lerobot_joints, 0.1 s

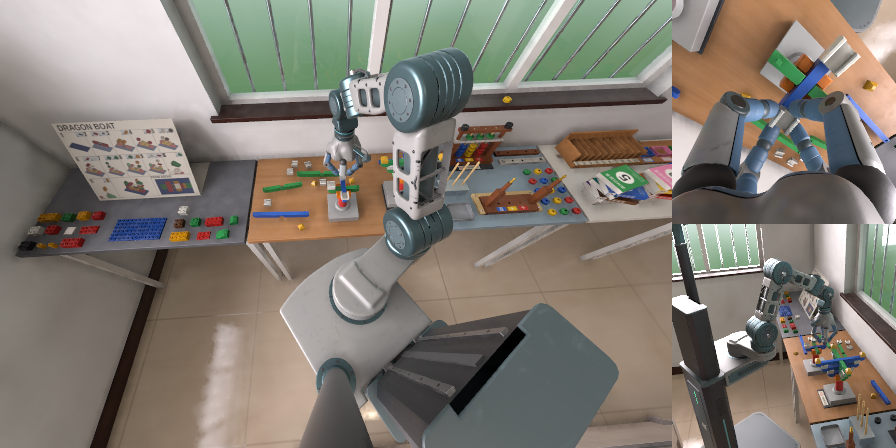R joints 83 -73 15 114 0 50 -61, 424 -226 915, 0 0 -100, 63 78 0, 24, tips 0 -22 157, 22 0 156, 0 22 156, -21 0 156. Torso joints 576. Base. Head -36 61. Camera -7 124 1530, 39 -29 -88, -59 -80 0
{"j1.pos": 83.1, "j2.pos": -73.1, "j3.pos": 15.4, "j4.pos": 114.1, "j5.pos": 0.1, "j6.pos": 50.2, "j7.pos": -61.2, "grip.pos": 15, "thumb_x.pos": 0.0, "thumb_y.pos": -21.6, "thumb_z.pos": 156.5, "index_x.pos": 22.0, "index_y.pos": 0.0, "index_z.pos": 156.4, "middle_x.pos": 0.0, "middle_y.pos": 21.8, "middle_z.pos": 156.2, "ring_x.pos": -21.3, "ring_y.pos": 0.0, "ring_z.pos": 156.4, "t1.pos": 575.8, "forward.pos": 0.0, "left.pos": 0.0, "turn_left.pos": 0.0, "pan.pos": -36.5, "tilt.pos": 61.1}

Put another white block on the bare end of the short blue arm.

{"j1.pos": 82.9, "j2.pos": -72.8, "j3.pos": 15.8, "j4.pos": 113.9, "j5.pos": -0.1, "j6.pos": 50.3, "j7.pos": -61.2, "grip.pos": 6, "thumb_x.pos": 0.0, "thumb_y.pos": -15.6, "thumb_z.pos": 154.1, "index_x.pos": 11.9, "index_y.pos": 0.0, "index_z.pos": 152.1, "middle_x.pos": 0.0, "middle_y.pos": 11.9, "middle_z.pos": 152.1, "ring_x.pos": -11.4, "ring_y.pos": 0.0, "ring_z.pos": 152.2, "t1.pos": 575.8, "forward.pos": 0.0, "left.pos": 0.0, "turn_left.pos": 0.0, "pan.pos": -36.4, "tilt.pos": 61.1}
